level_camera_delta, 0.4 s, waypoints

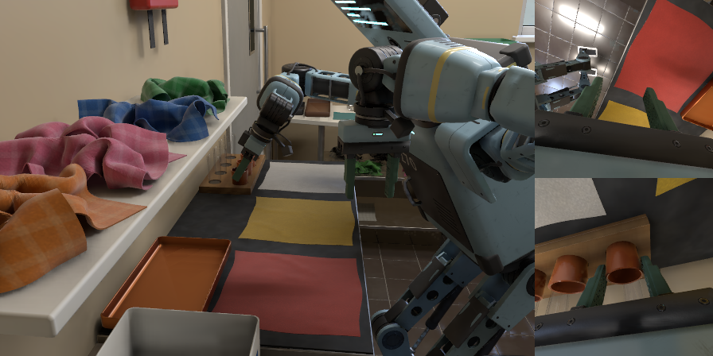R -82 448 1281, -50 86 7, -15 0 -99, 48. L 175 310 788, 0 100 -1, -100 0 -7, 59. Base. Camera 498, 0 34 94, 100 1 0

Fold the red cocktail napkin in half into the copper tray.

R501499500500500499513 L500500500500499500500 B500500500
